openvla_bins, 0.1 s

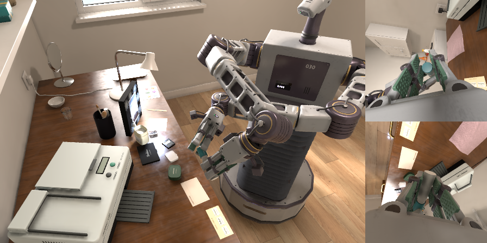R 89 144 738, -57 56 60, -72 0 -69, 23. L 52 78 778, -41 62 -67, -35 57 74, 25. Camera 801, -1 -76 -65

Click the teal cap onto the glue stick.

128 128 128 128 128 128 2 129 129 127 129 126 126 0
